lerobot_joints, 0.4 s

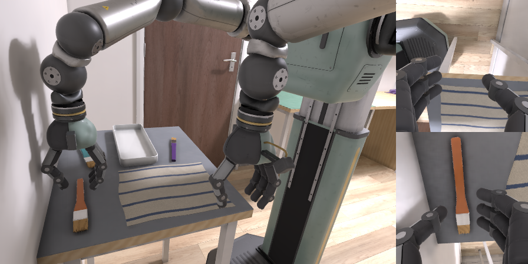R joints 97 3 -128 51 -64 30 -30, 668 -101 63, -2 1 -100, -99 13 2, 40, tips 0 -30 144, 23 28 146, 0 28 146, -23 28 146. L joints 105 34 -114 125 -70 1 -12, 414 143 102, 0 0 -100, 98 -19 0, 56, tips 0 38 145, 23 -36 147, 0 -36 147, -23 -36 147. Torso joints 707. Base. Camera 712 416 380, -52 -77 -36, -84 53 9
{"right_j1.pos": 96.7, "right_j2.pos": 2.5, "right_j3.pos": -128.1, "right_j4.pos": 50.5, "right_j5.pos": -63.5, "right_j6.pos": 29.6, "right_j7.pos": -29.9, "right_grip.pos": 32, "right_thumb_x.pos": 0.0, "right_thumb_y.pos": -29.6, "right_thumb_z.pos": 144.5, "right_index_x.pos": 23.0, "right_index_y.pos": 28.0, "right_index_z.pos": 146.3, "right_middle_x.pos": 0.0, "right_middle_y.pos": 28.0, "right_middle_z.pos": 146.3, "right_ring_x.pos": -23.0, "right_ring_y.pos": 28.0, "right_ring_z.pos": 146.3, "left_j1.pos": 104.8, "left_j2.pos": 34.0, "left_j3.pos": -113.8, "left_j4.pos": 124.9, "left_j5.pos": -70.3, "left_j6.pos": 1.3, "left_j7.pos": -12.3, "left_grip.pos": 44, "left_thumb_x.pos": 0.0, "left_thumb_y.pos": 37.6, "left_thumb_z.pos": 145.0, "left_index_x.pos": 23.0, "left_index_y.pos": -35.9, "left_index_z.pos": 146.7, "left_middle_x.pos": 0.0, "left_middle_y.pos": -35.9, "left_middle_z.pos": 146.7, "left_ring_x.pos": -23.0, "left_ring_y.pos": -35.9, "left_ring_z.pos": 146.7, "t1.pos": 707.2, "forward.pos": 0.0, "left.pos": 0.0, "turn_left.pos": 0.0}

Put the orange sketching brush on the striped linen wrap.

{"right_j1.pos": 95.6, "right_j2.pos": 1.8, "right_j3.pos": -128.6, "right_j4.pos": 49.1, "right_j5.pos": -62.9, "right_j6.pos": 29.6, "right_j7.pos": -29.9, "right_grip.pos": 32, "right_thumb_x.pos": 0.0, "right_thumb_y.pos": -30.1, "right_thumb_z.pos": 144.6, "right_index_x.pos": 23.0, "right_index_y.pos": 28.3, "right_index_z.pos": 146.4, "right_middle_x.pos": 0.0, "right_middle_y.pos": 28.3, "right_middle_z.pos": 146.4, "right_ring_x.pos": -23.0, "right_ring_y.pos": 28.3, "right_ring_z.pos": 146.4, "left_j1.pos": 104.9, "left_j2.pos": 34.1, "left_j3.pos": -113.7, "left_j4.pos": 124.9, "left_j5.pos": -70.4, "left_j6.pos": 1.5, "left_j7.pos": -12.3, "left_grip.pos": 44, "left_thumb_x.pos": 0.0, "left_thumb_y.pos": 37.5, "left_thumb_z.pos": 145.1, "left_index_x.pos": 23.0, "left_index_y.pos": -36.2, "left_index_z.pos": 146.7, "left_middle_x.pos": 0.0, "left_middle_y.pos": -36.2, "left_middle_z.pos": 146.7, "left_ring_x.pos": -23.0, "left_ring_y.pos": -36.2, "left_ring_z.pos": 146.7, "t1.pos": 705.9, "forward.pos": 0.0, "left.pos": 0.0, "turn_left.pos": 0.0}
